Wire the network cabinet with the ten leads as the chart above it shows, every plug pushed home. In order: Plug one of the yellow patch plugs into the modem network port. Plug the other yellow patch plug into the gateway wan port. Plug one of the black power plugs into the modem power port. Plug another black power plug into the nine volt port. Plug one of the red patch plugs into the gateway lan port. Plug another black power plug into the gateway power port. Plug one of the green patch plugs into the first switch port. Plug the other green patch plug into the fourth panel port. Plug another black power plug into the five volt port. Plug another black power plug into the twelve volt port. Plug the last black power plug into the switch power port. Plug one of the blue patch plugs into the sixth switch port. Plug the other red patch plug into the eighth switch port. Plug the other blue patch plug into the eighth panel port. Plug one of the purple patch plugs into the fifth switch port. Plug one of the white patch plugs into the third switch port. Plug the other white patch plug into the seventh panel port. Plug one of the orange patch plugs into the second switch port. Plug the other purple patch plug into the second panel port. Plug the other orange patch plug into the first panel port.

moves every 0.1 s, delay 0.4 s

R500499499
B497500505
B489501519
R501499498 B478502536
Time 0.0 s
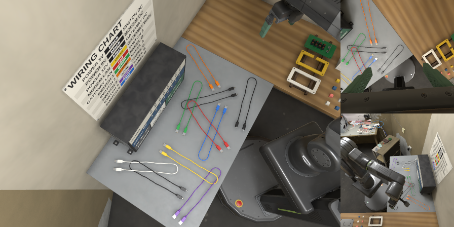C572 R594682388500600500591500542110e623595305

B469502551
B463502560
B461502564
B463502562
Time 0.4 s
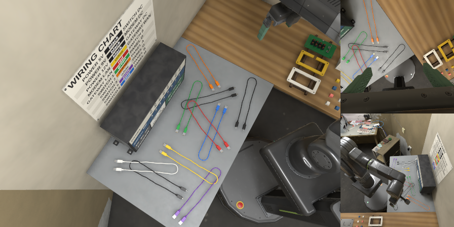C572 R589682381500600500588500547110e623595299

B469502553
B477501539
B487501522
R500501502
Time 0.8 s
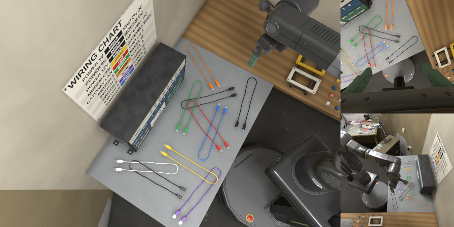C572 R575682351500600500577500564110e624595281

hold
hold
hold
hold
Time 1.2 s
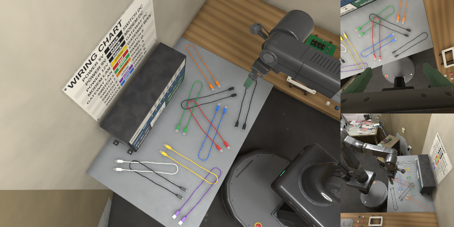C572 R572682342500600500573500568110e625595273

hold
hold
R493502495501499501494
R484505490502499502480
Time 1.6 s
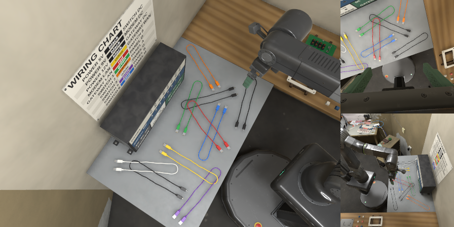C572 R572682343500600500573500568110e625595273

R472509483504497504500
R463512478507496507464
R456513474510494510500
R453514472511492513484
R451515471512491515500
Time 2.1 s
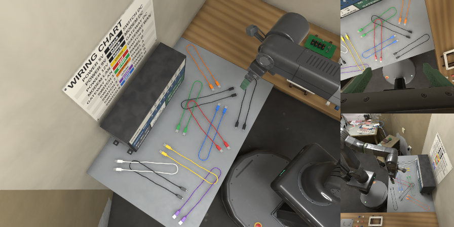C572 R565684340497600503572500569091e624595272

R451516472512492516484
R450516472512492516500
R451515473511492515487
R454514474508493513500
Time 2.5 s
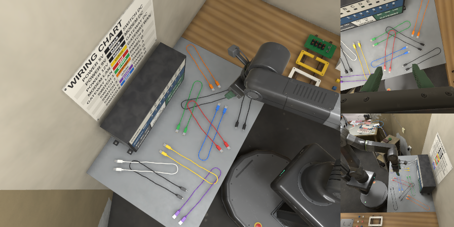C572 R547690330482597516565500576058e623594267

R460513476506494511494
R470509482504496507500
R480506488502498504500
R490502495
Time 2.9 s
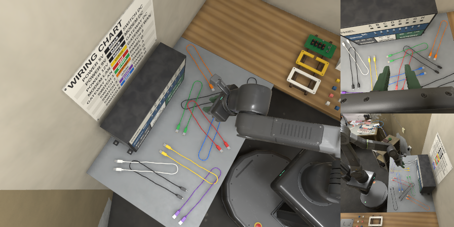C572 R526696318460587528556499583029e616596265

R498501499
R501499500
hold
hold
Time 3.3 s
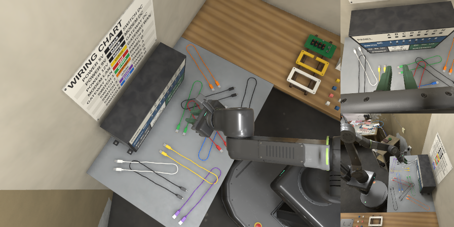C572 R514700312452582530553499585023e610598264

hold
R502499501
hold
R502499501
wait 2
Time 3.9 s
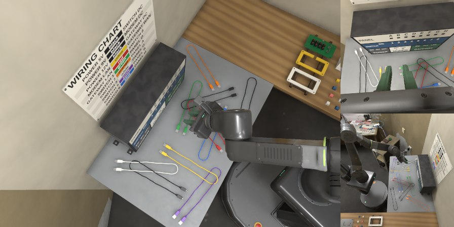C572 R514700312452582530553500585023e610598264

hold
R501501500
R501505500e501506500
R501512500e501514500
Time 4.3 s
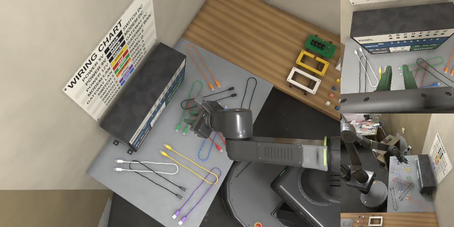C572 R514700312452582530553500585023e610598264

R501519500e501520500
R501524500e499522500
R501527500e497523501
R501524500e498522501
R501521500e500521500
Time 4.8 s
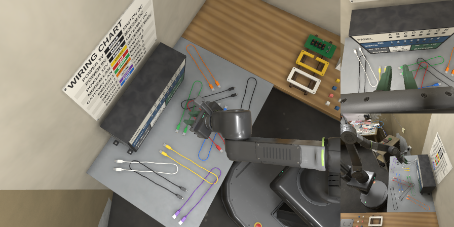C572 R514705312452582530553500585023e610603264

R501521500e500521500
R501521500e500521500
R501519500e501520500
R501519500e501520500
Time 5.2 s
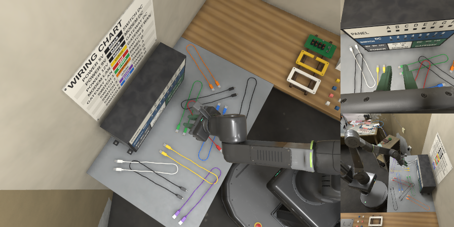C572 R514716312452582530553500585023e609612265

R501519499e501520500
R501520500e501520500
R501519500e502520500
R501515500e504520499
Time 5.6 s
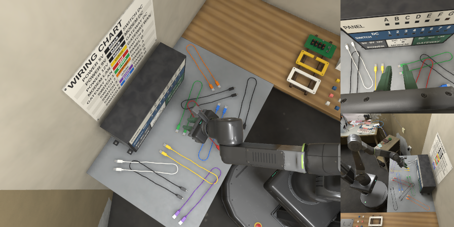C572 R514724312452582530553500585023e609621265

R501507500e504513499
hold
R501499500
hold
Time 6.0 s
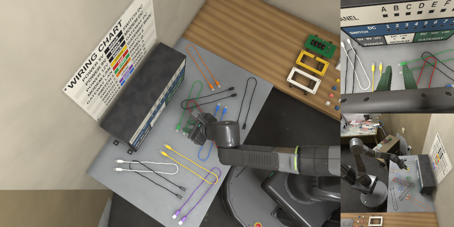C572 R514733312452582530553500585023e610630264

hold
hold
R496507496
R490517492499500500500
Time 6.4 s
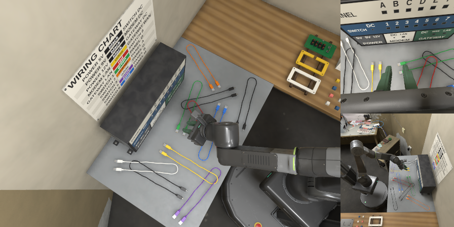C572 R514734312452582530553500585023e610631264

R482529487498500498500
R475537483498500497500
R471542480498500497500
R472544480498500498500
